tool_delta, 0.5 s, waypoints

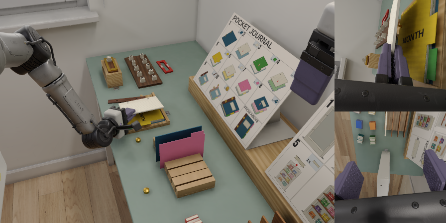R 219 225 357, -6 99 12, 82 -2 57, 94. L -136 696 866, 49 14 86, 7 98 -20, 3. Base. Camera 768, 0 62 78, 100 0 0

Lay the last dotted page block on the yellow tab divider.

R500500500 L497521504500500500497
